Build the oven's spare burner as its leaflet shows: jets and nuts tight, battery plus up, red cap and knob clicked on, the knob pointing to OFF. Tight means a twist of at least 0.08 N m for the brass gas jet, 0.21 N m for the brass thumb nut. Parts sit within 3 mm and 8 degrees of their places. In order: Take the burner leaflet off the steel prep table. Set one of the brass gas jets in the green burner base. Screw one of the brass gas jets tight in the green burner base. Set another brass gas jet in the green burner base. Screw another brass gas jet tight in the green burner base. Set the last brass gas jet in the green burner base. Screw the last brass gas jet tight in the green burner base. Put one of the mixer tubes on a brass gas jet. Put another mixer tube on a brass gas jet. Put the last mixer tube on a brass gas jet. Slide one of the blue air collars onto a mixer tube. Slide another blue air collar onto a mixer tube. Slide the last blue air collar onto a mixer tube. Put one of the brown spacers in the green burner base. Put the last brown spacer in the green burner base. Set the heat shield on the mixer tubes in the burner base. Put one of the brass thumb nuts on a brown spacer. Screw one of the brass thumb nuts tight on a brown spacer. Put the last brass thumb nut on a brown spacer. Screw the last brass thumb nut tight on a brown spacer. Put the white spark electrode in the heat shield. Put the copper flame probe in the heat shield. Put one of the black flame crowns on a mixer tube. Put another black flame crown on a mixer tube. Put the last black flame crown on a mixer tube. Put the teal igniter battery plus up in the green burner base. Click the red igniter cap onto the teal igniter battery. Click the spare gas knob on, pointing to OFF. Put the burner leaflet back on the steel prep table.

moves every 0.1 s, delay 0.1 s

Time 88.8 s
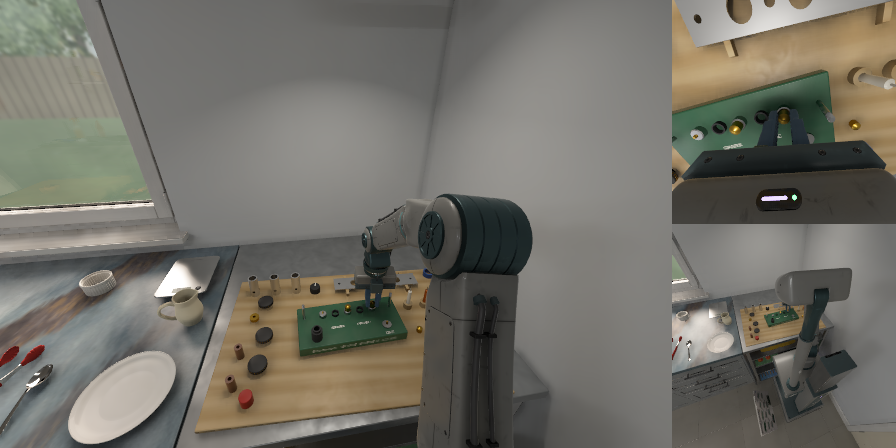C529 R527644385500600501600500495016e538539311

R500501500500560501500
R500501500500563501500
R501501500500563501500
R501501500500563500500
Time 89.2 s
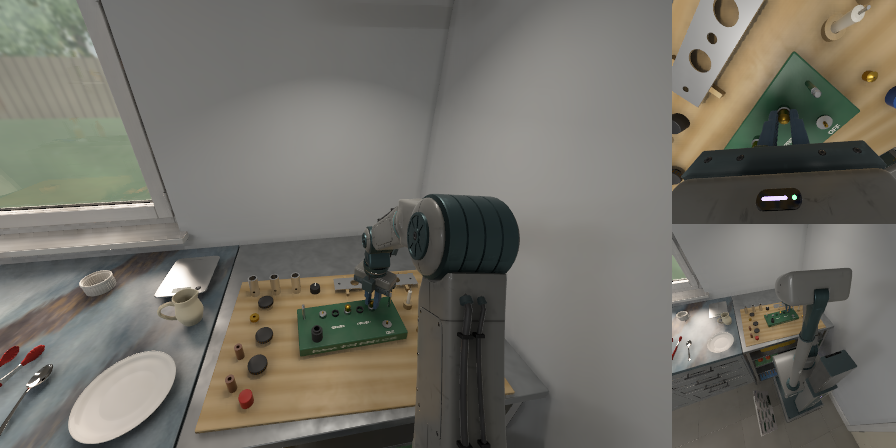C529 R527644385500600500564500424016e533538311

R501501500500563500500
R501501500500564500500
R501501500500564501500e484501501
R501501500500563501500
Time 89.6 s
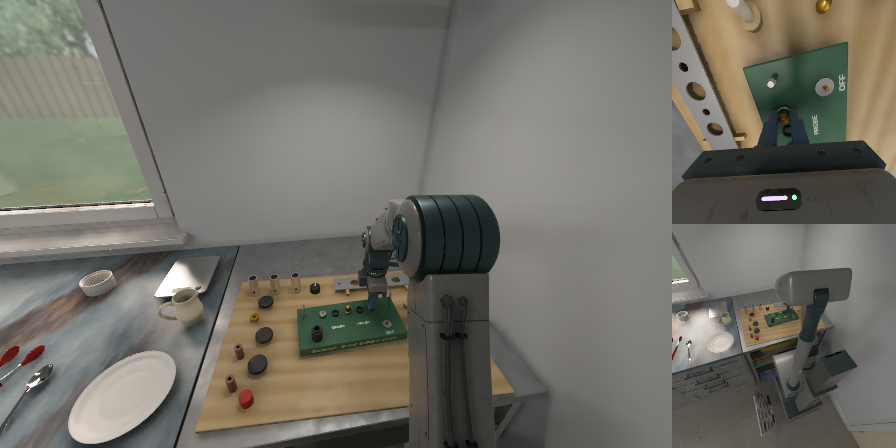C529 R527644385500600501482501402016e528538311

R501501500500563501500
R501501500499563500500
R501501499499563500500
R501501499500563500500
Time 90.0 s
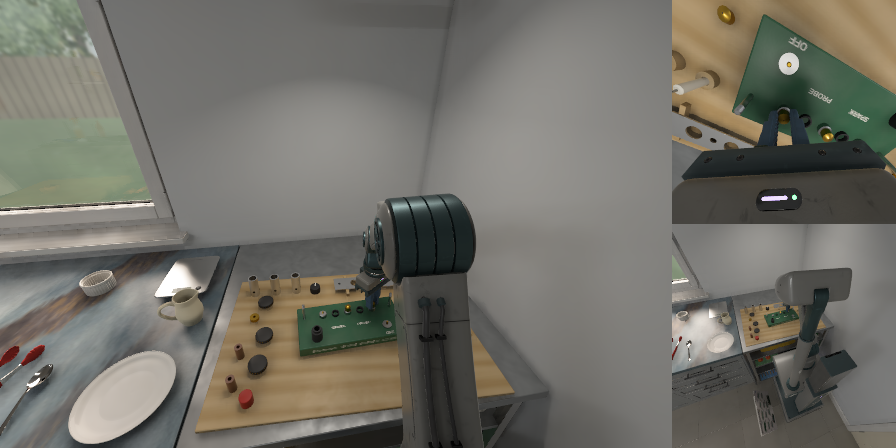C529 R527644386500600501418500442016e523539311

R501501499500563501500
R501502499500563501500
R501502499500563501500
R501502499500564500500
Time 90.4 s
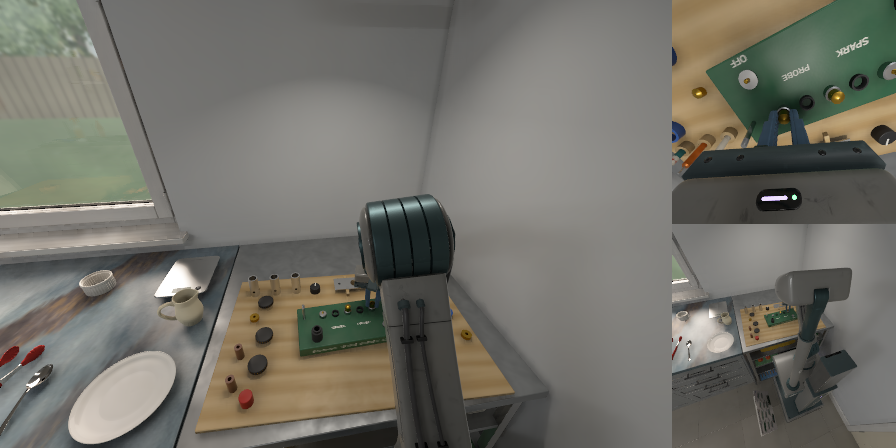C529 R527644385500600501407500536016e517540311

R501502499499564501500e480505502
R501502499499563501500
R501502499500563500500
R501502499500563500500
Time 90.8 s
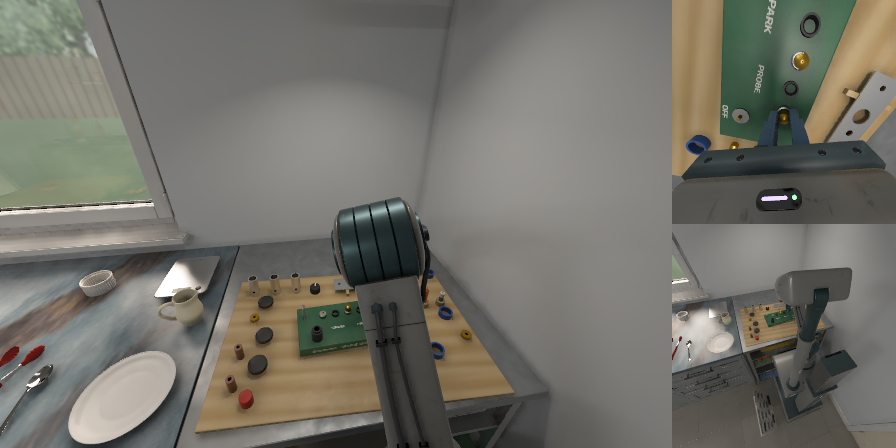C529 R527645385499600500459500591016e511541311

R501502500500563500500
R501502500500563500500
R501502500500563500500
R501502500500563500500
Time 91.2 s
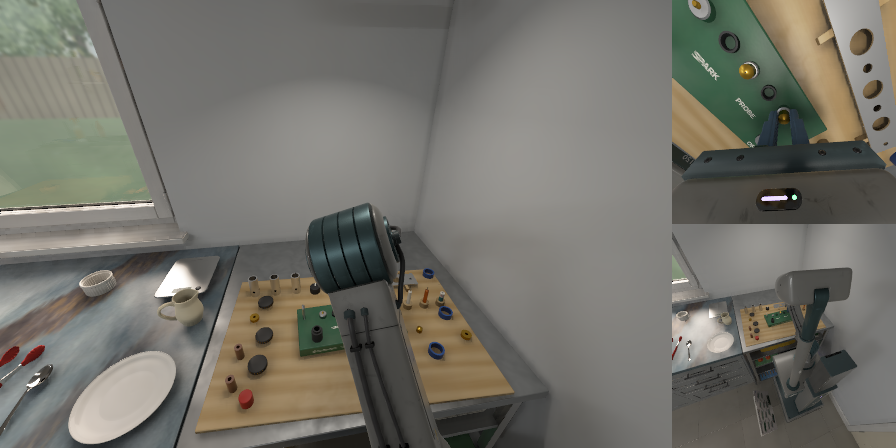C529 R527645385500600501553500585016e501545312

R502502500500563500500
R502502500500563500500
R502502500500564500500e473517504
R502502500500560500500
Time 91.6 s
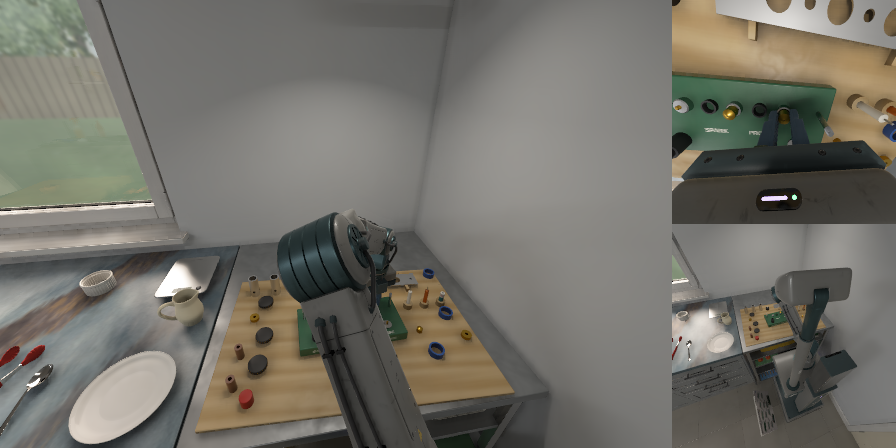C529 R527645385500600500597500524016e495548313

R502502500500539500500
hold
hold
R502502500500500499500
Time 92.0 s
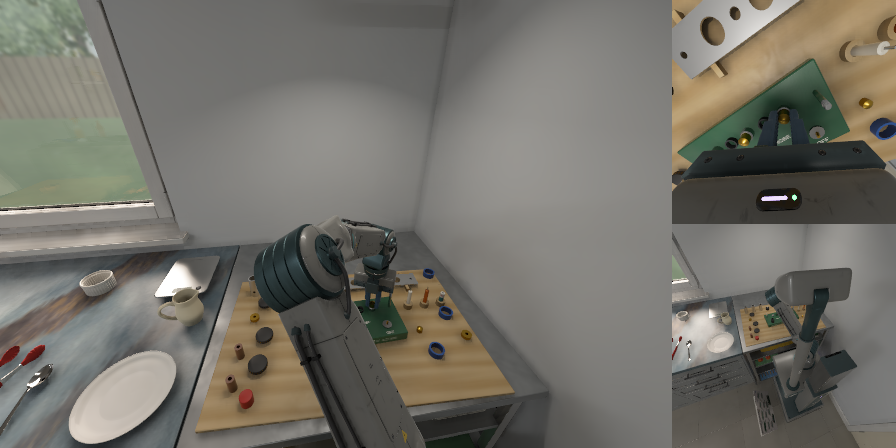C529 R527645386499600500595501468016e488553314

hold
hold
R500500500500500500500
hold
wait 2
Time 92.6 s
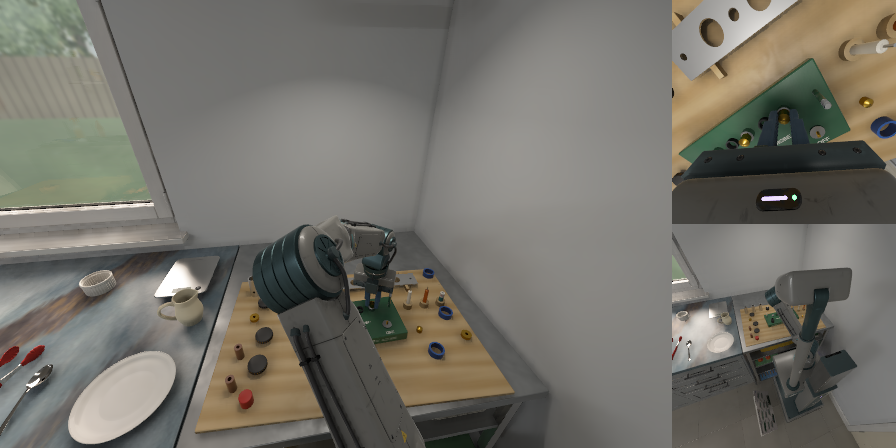C529 R527645385500600501594500467016e488553314

R501500500500499500510
R501500500500499500509
hold
hold
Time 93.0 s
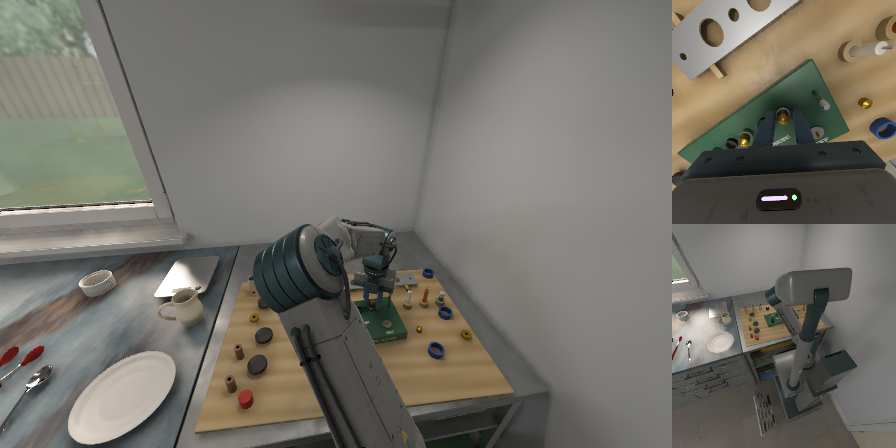C529 R527645385500600501595500468025e488552314

R500500500500491500500
R500501500500468499500
R501501500500448499500
R502501500500439500500
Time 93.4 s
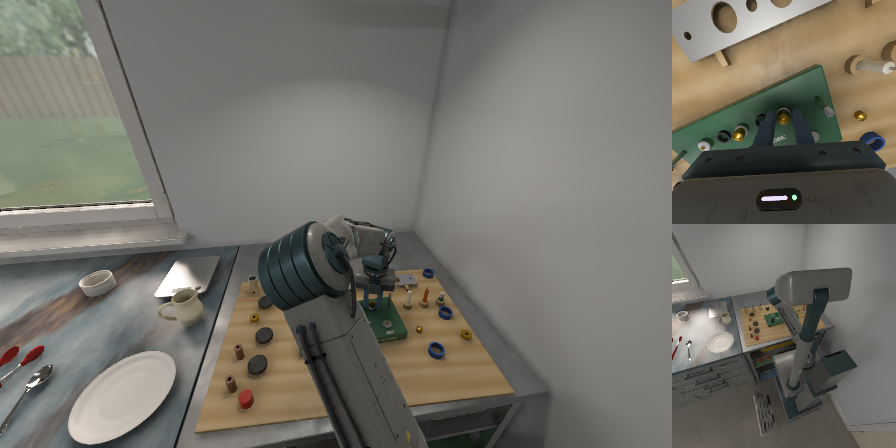C529 R527645385500600501600500505025e492550313

R502500500499437500500
R500500500500437500500
R499500500500437500500
R500500500500437500500
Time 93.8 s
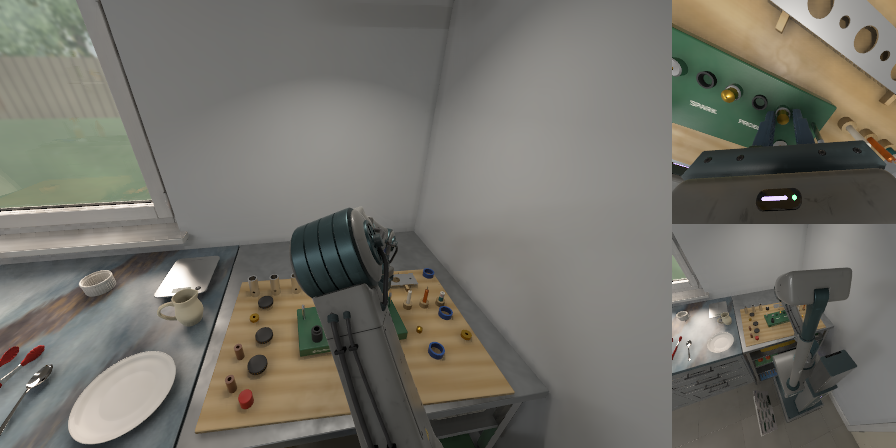C529 R527645385500600500560500580025e502544312

R500499500500437499500
R500499500500437499500
R500499499500437500500
R500500500500437500500
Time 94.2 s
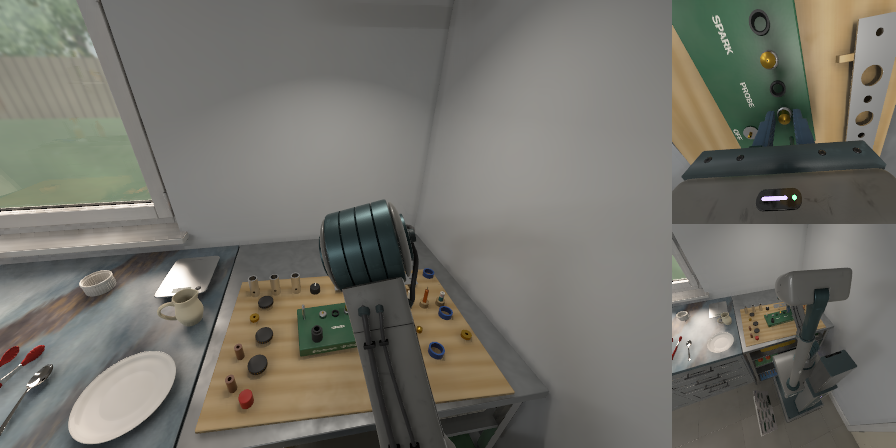C529 R527645385501600500487500599025e509542312

R500500500500437500500e514497500
R500500500500437499500
R500500500500437499500
R500500500499437499500
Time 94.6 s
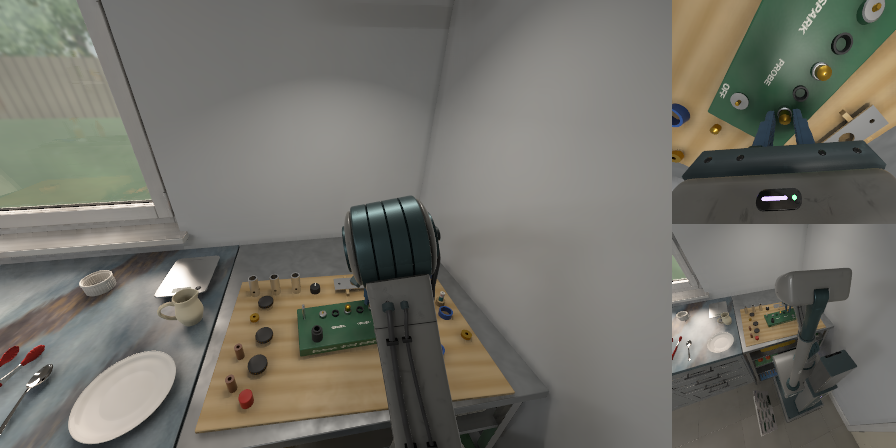C529 R527645385500600501415500553025e515540311

R500500500499437500500
R499500500500437500500
R500500500500437500500
R500500500500437499500
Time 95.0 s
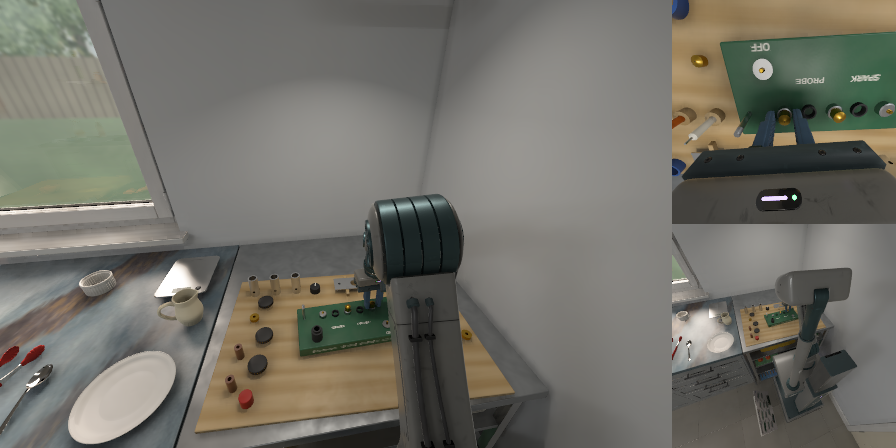C529 R527645385500600500405500468025e521539311

R500500501500437499500
R500500500500437500500
R500499500500437500500
R500500500500437500500
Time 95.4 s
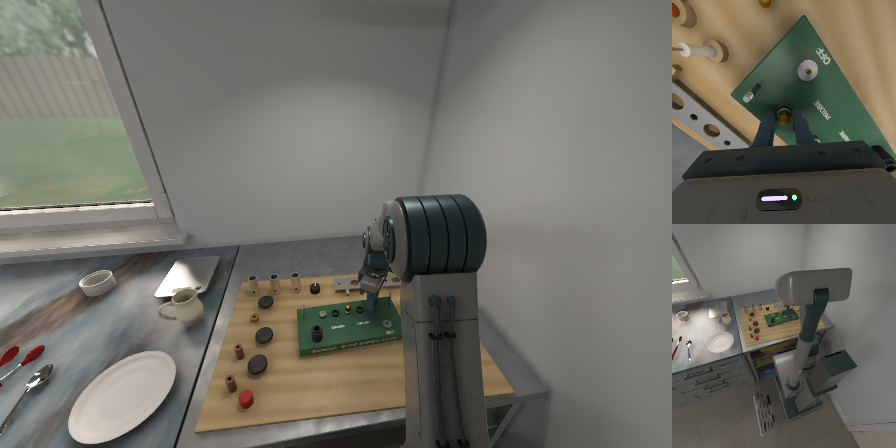C529 R527645385500600500475500403025e528539311

R500500500500437500500
R500500499500437499500e509500500
R500500500500437499500
R499500500500437500500
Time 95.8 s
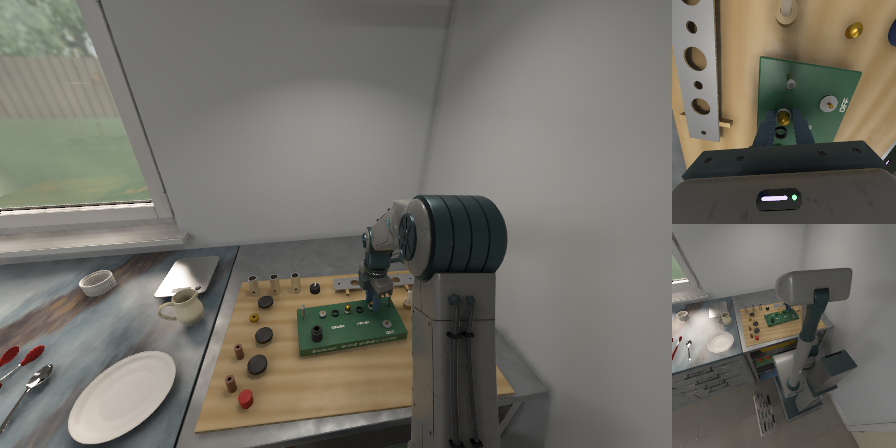C529 R527645385501600500559500419025e533539312

R501500500500437500500
R501500500501437500500
R499500500501446500500
R500500500500469500500
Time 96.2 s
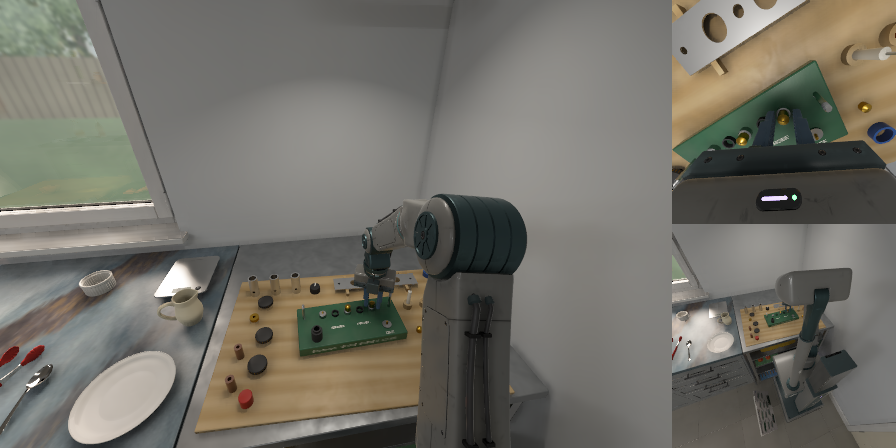C529 R527645385500600501599500490025e539539312

hold
R500500500500499500500
hold
R500500500500500500484
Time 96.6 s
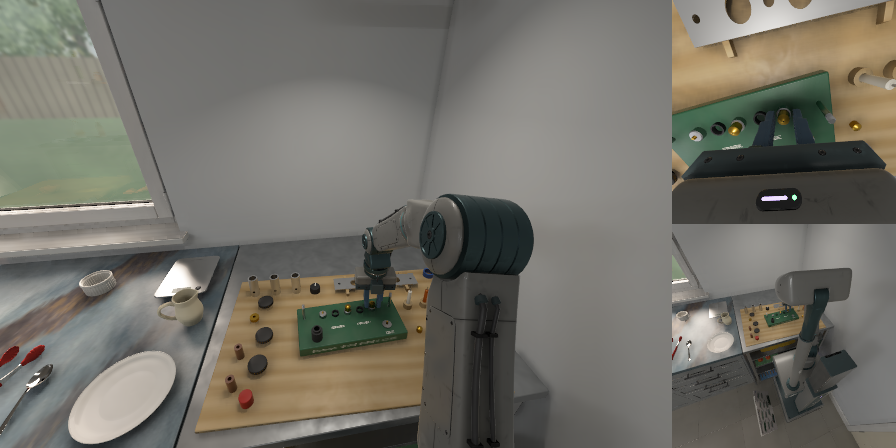C529 R527645385500600500600500500025e539539312

hold
R500500500500502500500
R500500500500520500500
R500500500500543500500
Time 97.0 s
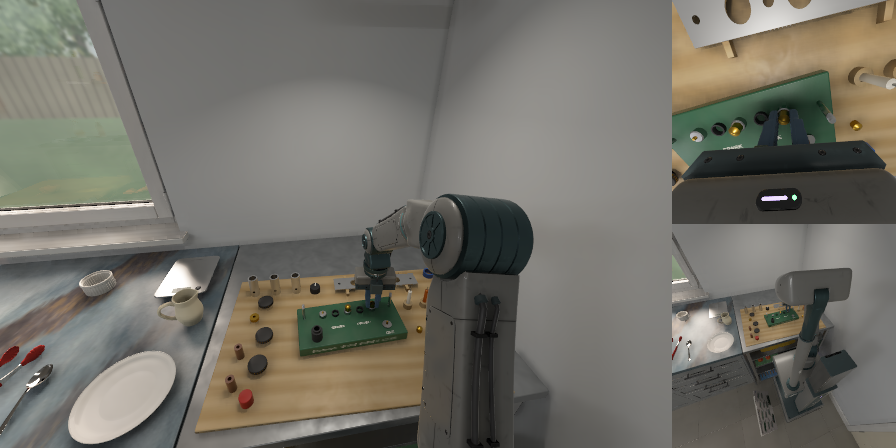C529 R527645385500600500600500490016e539539312

R500500500500558500500
R500500500500562501500
R500500500500562501500
R500500500500563501500
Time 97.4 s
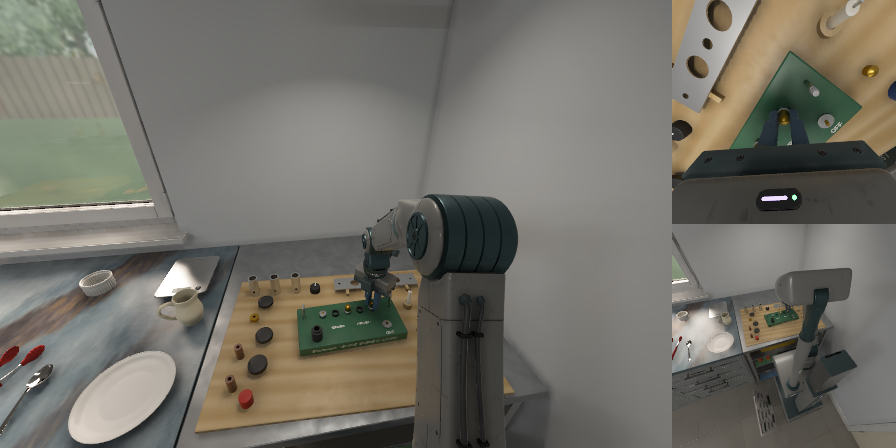C529 R527645385500600500560500420016e534539312

R501500500500563500500
R501500500500563500500e484500500
R501500500500562501500
R501500500500562501500
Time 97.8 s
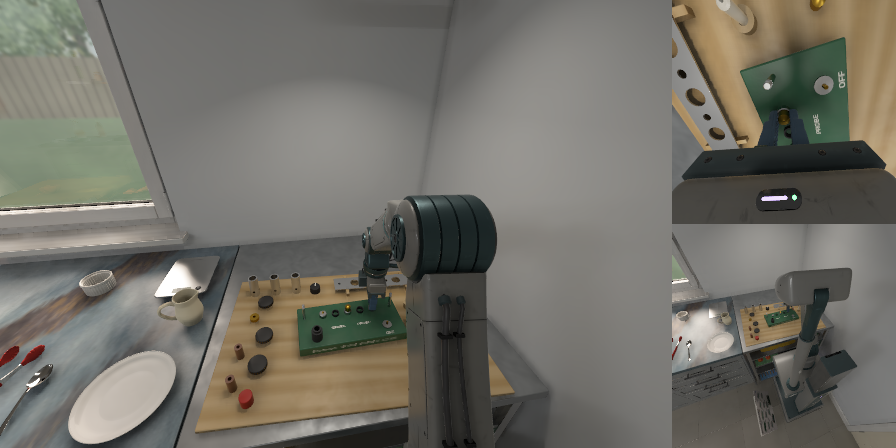C529 R527645385500600500477500403016e528539311

R501500500500563501500
R501500500499563500500
R501500500499563500500
R501500500500563500500
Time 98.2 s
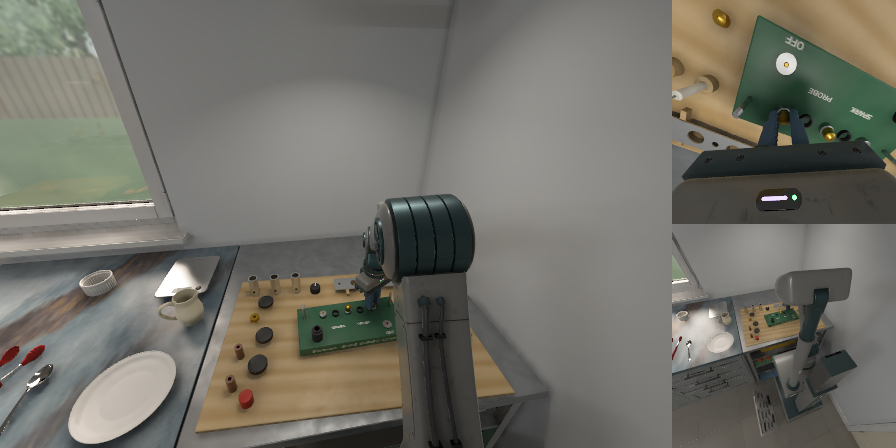C529 R527645385500600500416500446016e524539311

R501500500500563500500
R501500500500562501500
R501500500500562501500e483503500
R501500500500563500500
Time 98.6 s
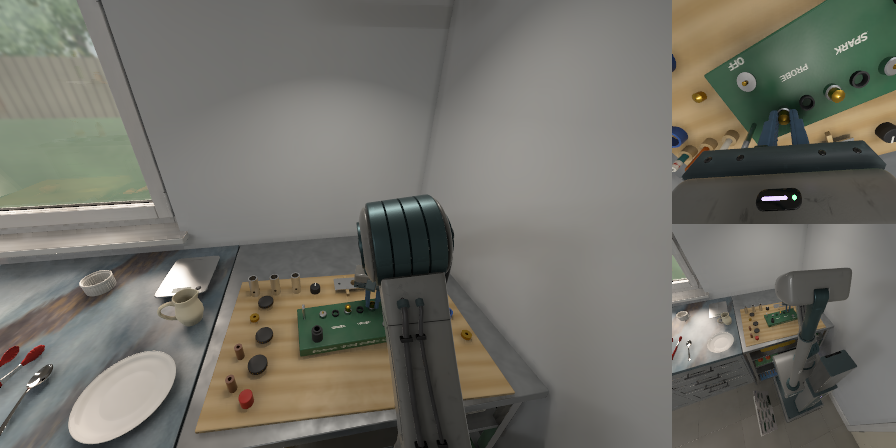C529 R527645385500600500408500540016e517540311

R501500500500563500500
R501500500500563500500
R501500500500562500500
R501500500500562500500
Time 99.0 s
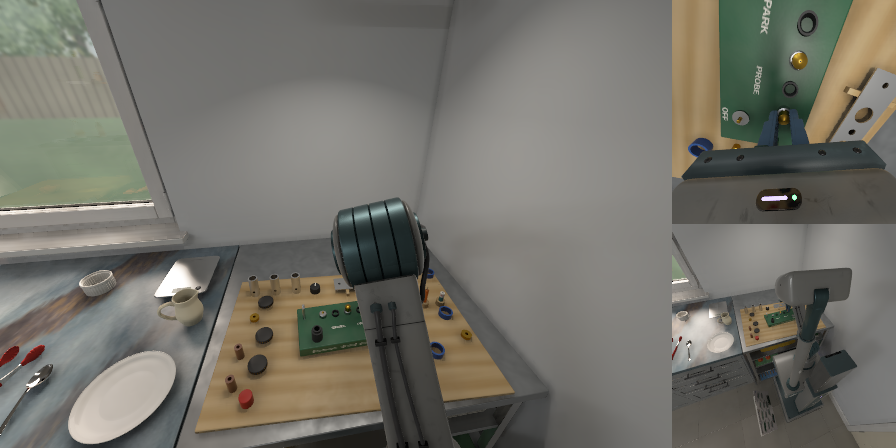C529 R527645385500600500462500593016e512541312

R501500500500563500500
R501500500500561500500
R501500500501543500500
R501500500501520500500
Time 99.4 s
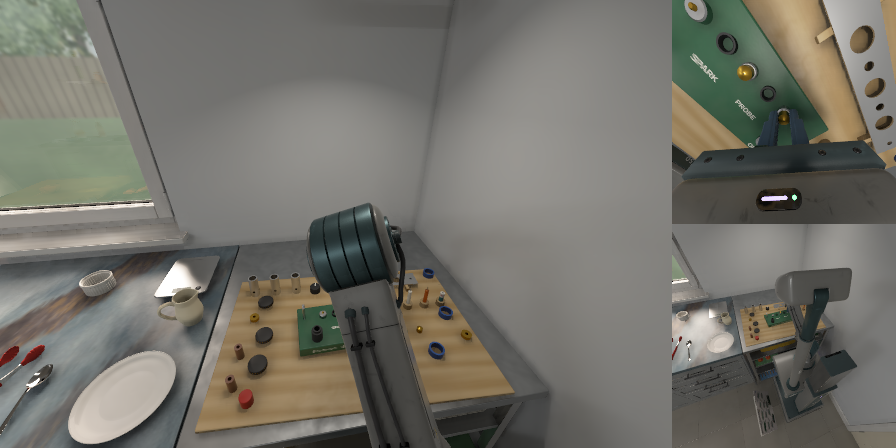C529 R527645385500600500544500590016e505543312

hold
hold
R501500500500507499500
R501500500500515500500
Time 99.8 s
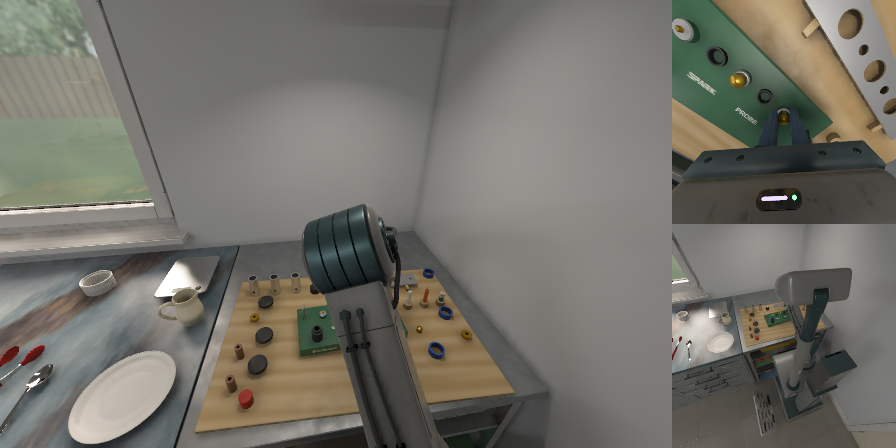C529 R527645385500600500554500584016e503544312

R501500500500520500500
R501500500500520500500
R501500500500520500500e489505501
R500500500500500500500e500500500
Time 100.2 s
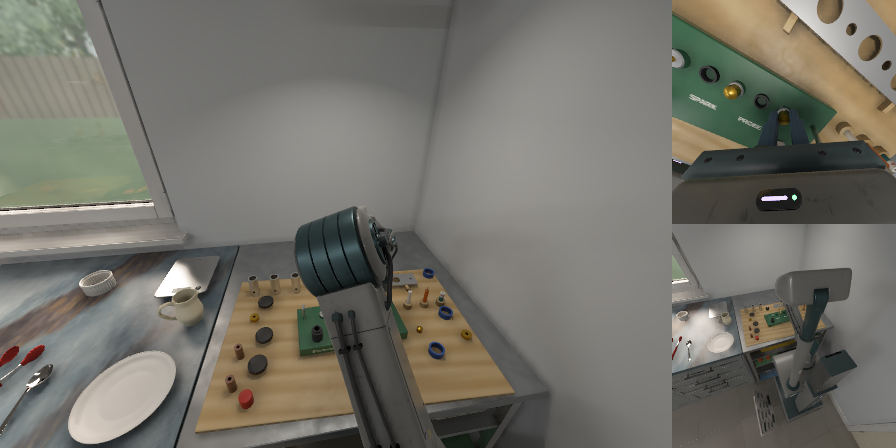C529 R527645385500600500573500569016e501545312

hold
hold
hold
hold
